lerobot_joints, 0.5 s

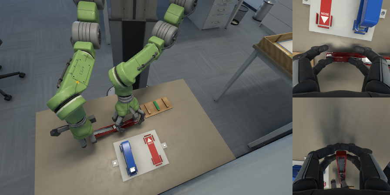R joints 6 -2 50 47 141 119 -66, 529 -243 49, 0 2 -100, -94 -35 0, 0, tips 18 -7 140, 18 3 137, -18 18 145, -18 -19 145. L joints -41 -1 43 53 133 106 -63, 484 -69 38, 26 9 -96, 35 -94 0, 62, tips 18 38 140, 18 -40 141, -18 -29 139, -18 28 139. Torso joints 751. Base. Camera 782 -106 669, -56 17 -81, 15 98 11
{"right_j1.pos": 6.2, "right_j2.pos": -1.9, "right_j3.pos": 50.5, "right_j4.pos": 47.3, "right_j5.pos": 140.8, "right_j6.pos": 118.5, "right_j7.pos": -66.5, "right_grip.pos": 0, "right_thumb_x.pos": 18.4, "right_thumb_y.pos": -7.0, "right_thumb_z.pos": 139.7, "right_index_x.pos": 18.4, "right_index_y.pos": 2.8, "right_index_z.pos": 137.5, "right_middle_x.pos": -18.4, "right_middle_y.pos": 18.4, "right_middle_z.pos": 145.3, "right_ring_x.pos": -18.4, "right_ring_y.pos": -18.8, "right_ring_z.pos": 145.4, "left_j1.pos": -40.6, "left_j2.pos": -0.7, "left_j3.pos": 42.6, "left_j4.pos": 53.4, "left_j5.pos": 132.6, "left_j6.pos": 105.6, "left_j7.pos": -62.9, "left_grip.pos": 49, "left_thumb_x.pos": 18.4, "left_thumb_y.pos": 38.1, "left_thumb_z.pos": 140.0, "left_index_x.pos": 18.4, "left_index_y.pos": -39.7, "left_index_z.pos": 141.0, "left_middle_x.pos": -18.4, "left_middle_y.pos": -29.3, "left_middle_z.pos": 139.0, "left_ring_x.pos": -18.4, "left_ring_y.pos": 28.3, "left_ring_z.pos": 138.8, "t1.pos": 751.3, "forward.pos": 0.0, "left.pos": 0.0, "turn_left.pos": 0.0}

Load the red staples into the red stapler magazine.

{"right_j1.pos": 6.2, "right_j2.pos": -1.5, "right_j3.pos": 50.2, "right_j4.pos": 47.0, "right_j5.pos": 140.9, "right_j6.pos": 118.4, "right_j7.pos": -66.4, "right_grip.pos": 7, "right_thumb_x.pos": 18.4, "right_thumb_y.pos": -16.8, "right_thumb_z.pos": 143.4, "right_index_x.pos": 18.4, "right_index_y.pos": 14.6, "right_index_z.pos": 143.5, "right_middle_x.pos": -18.4, "right_middle_y.pos": 9.4, "right_middle_z.pos": 142.3, "right_ring_x.pos": -18.4, "right_ring_y.pos": -9.0, "right_ring_z.pos": 142.5, "left_j1.pos": -40.4, "left_j2.pos": -0.4, "left_j3.pos": 42.1, "left_j4.pos": 53.0, "left_j5.pos": 132.8, "left_j6.pos": 105.1, "left_j7.pos": -62.7, "left_grip.pos": 52, "left_thumb_x.pos": 18.4, "left_thumb_y.pos": 40.6, "left_thumb_z.pos": 142.6, "left_index_x.pos": 18.4, "left_index_y.pos": -40.3, "left_index_z.pos": 142.0, "left_middle_x.pos": -18.4, "left_middle_y.pos": -21.1, "left_middle_z.pos": 142.7, "left_ring_x.pos": -18.4, "left_ring_y.pos": 22.6, "left_ring_z.pos": 143.4, "t1.pos": 751.0, "forward.pos": 0.1, "left.pos": 0.1, "turn_left.pos": 0.0}
